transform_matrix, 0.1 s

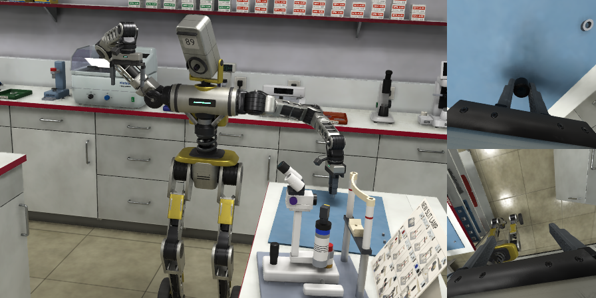R 301 -269 483, 0 0 -100, 0 -100 0, 110. L 166 583 63, 0 2 -100, -96 -29 -1, 29. Base. Camera 2361 431 846, -95 -14 -28, -16 99 4
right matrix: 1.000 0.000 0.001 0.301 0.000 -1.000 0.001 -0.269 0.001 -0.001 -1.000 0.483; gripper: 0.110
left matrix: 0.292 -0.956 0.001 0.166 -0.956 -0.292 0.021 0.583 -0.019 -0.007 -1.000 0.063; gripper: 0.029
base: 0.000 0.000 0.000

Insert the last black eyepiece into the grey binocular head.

left matrix: 0.299 -0.954 -0.016 0.166 -0.948 -0.299 0.113 0.555 -0.113 -0.018 -0.993 0.077; gripper: 0.000
